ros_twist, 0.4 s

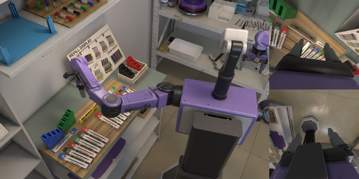R 383 -183 297, 0 0 -100, 0 -100 0, 94. L 114 724 166, 0 -1 -100, 99 14 0, 70. Base. Camera -791 170 1265, 66 18 -73, 25 -97 -1

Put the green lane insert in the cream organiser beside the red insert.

right_twist: {linear: {x: 0.000, y: 0.000, z: 0.000}, angular: {x: 0.00, y: 0.00, z: 0.00}}
right_gripper: {position: 0.094}
left_twist: {linear: {x: -0.221, y: 0.095, z: -0.024}, angular: {x: 0.01, y: -0.02, z: -0.71}}
left_gripper: {position: 0.070}
cmd_vel: {linear: {x: 0.000, y: 0.000}, angular: {z: 0.000}}
